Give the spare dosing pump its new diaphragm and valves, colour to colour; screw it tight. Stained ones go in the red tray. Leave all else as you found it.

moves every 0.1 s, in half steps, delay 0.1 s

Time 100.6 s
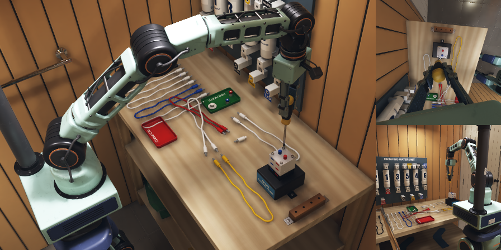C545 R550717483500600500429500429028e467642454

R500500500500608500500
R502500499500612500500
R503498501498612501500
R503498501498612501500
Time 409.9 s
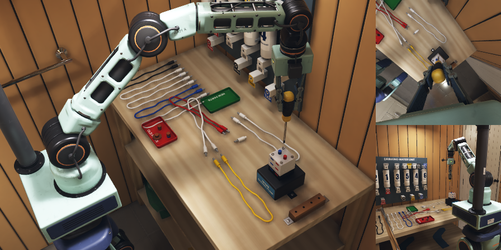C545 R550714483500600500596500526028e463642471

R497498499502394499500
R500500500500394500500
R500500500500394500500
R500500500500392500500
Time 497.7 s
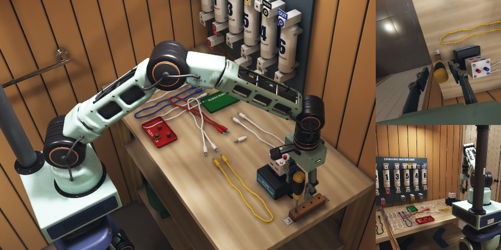C545 R555755442499600499443500582062e475652451

R502496504485432515500
R501496502479420516500
R502494504475416513500
R501496506472416510500
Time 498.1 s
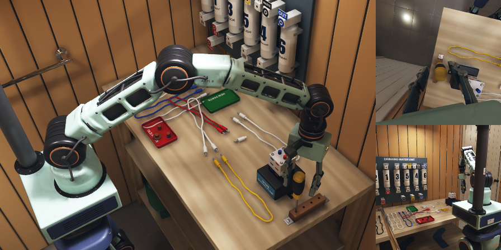C545 R556754442492598484410500544062e478656454

R497496503466420506500
R497496503461428502500
R497498503455436498500e459474581
R495500504450448491500
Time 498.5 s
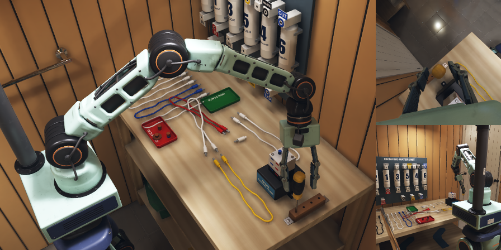C545 R555753443509588454402500482062e471651469

R495502504447456484500
R495504502446464482500
R496504502454472481500
R498504501465476480500
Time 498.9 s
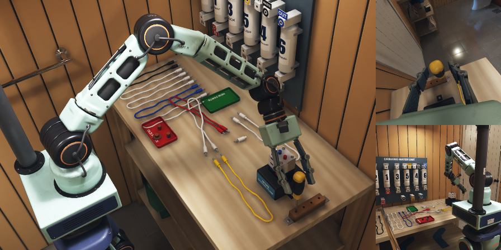C545 R555754444536563431411500454062e461654491

R497500499480486489500
hold
hold
R500502500
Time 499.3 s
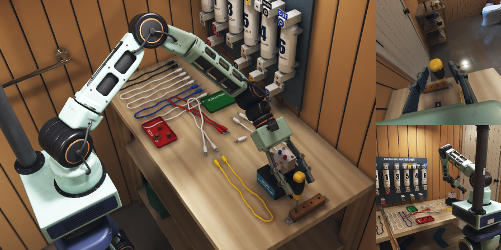C545 R554754444543555429415500448062e458657498

hold
hold
R497502508
R495500513499500498500
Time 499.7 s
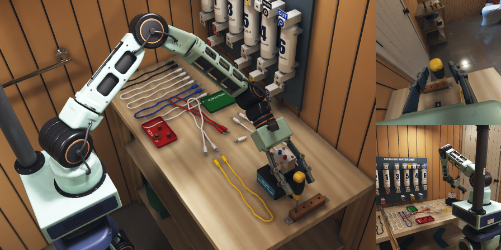C545 R554754445543555429414500448062e458657498

R496500511
hold
hold
R500500500500500500460
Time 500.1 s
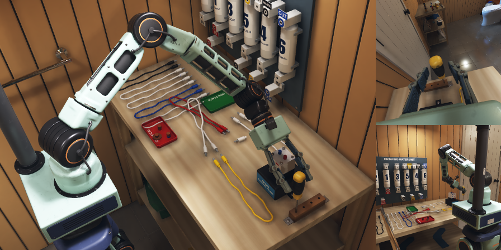C545 R554754446543555428414500448062e458657499

R500500500500500500460
R500500500500500500460
R500500500500500500460
R500500500500500500460
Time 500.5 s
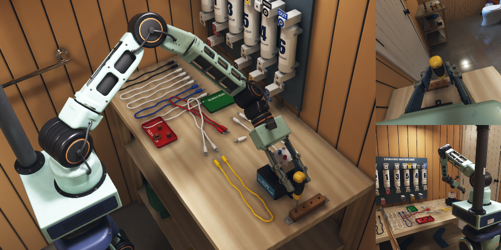C545 R554754446543555428414500448033e458657499

R500500500500500500467
hold
hold
hold
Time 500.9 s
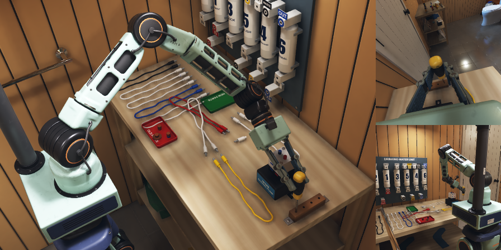C545 R554754446543555428414500448032e458657499

hold
R500468500
R498436501
R498430501
R499450498
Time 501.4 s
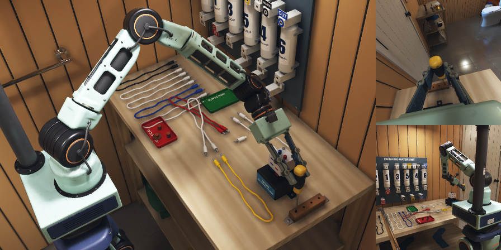C545 R553744446544555429415500448032e454651496

R502474499
R500492500
R500500500500500500500
hold
R497496499
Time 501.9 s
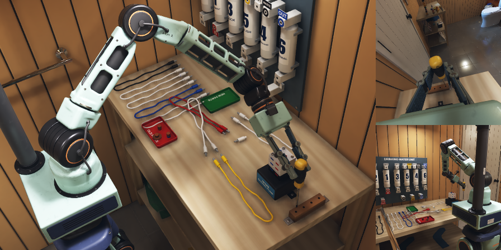C545 R553741446543555428414500448032e453649495

R489472496506500504500
R473446488514502507500
R443438470526502515500
R418446457537502521500
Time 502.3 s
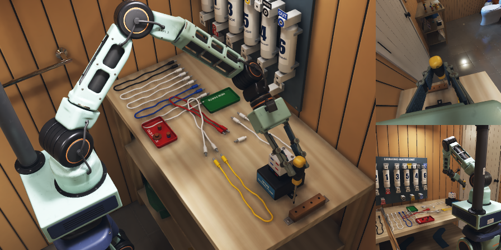C545 R549733444541562432414500449032e447636484

R405456452544502525500
R400466452547502527500
R402484456550502530500
R404500457554504533500
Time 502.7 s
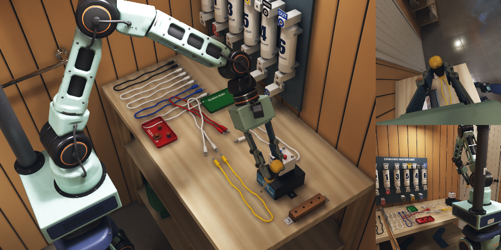C545 R529724434526586456414501450032e433620458

R415526465556504532500
R429552479558504531500
R445578489557504530500
R459596496555504526500
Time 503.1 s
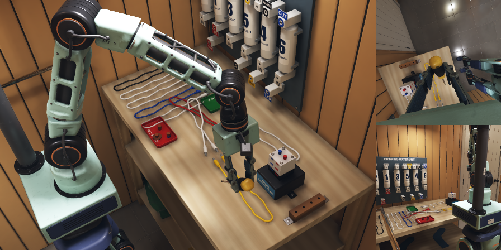C545 R513730427505599490412500452032e433619449

R469608503550504524500
R476608506544504520500
R480608504539504518500
R484604503532504514500e582580442
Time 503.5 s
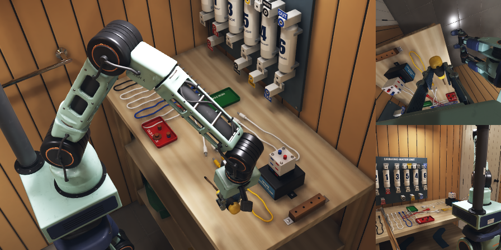C545 R505755427484594531411500455032e458634433

R486602504525504511500
R492590501516504506500
R494578501508502503500
R497568499
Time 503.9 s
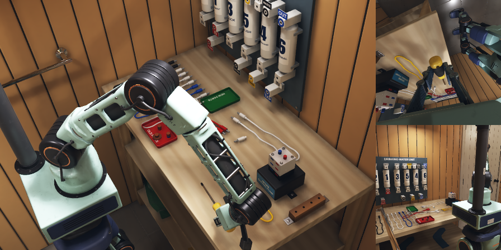C545 R502775428478586546410500457032e469647425

R498550501e514530478
R500532500e505518476
R499524498e502514479
R500522500e504516483
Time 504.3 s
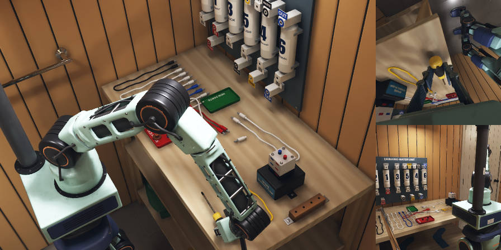C545 R502787428478585547410500457032e473655419

R502514499
R500504500500500500513
R500500500
hold
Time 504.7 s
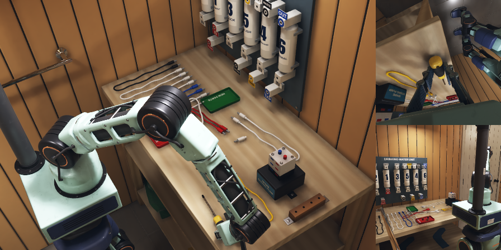C545 R502790428478585547410500457035e473657418

hold
hold
hold
R500466500
R498432501
